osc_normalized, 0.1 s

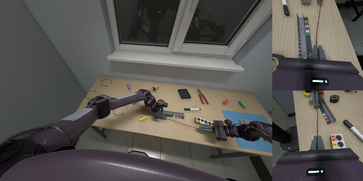R 398 -408 51, 17 75 -64, 97 -23 0, 3. L 454 -164 16, -15 -65 -74, -97 23 0, 6. Camera 131 9 712, 63 11 -77, 16 -99 0

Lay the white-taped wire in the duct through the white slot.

[0.000, 0.000, 0.000, 0.000, 0.000, 0.000, 0.93, 0.000, 0.000, 0.000, 0.005, -0.002, 0.008, 0.90]
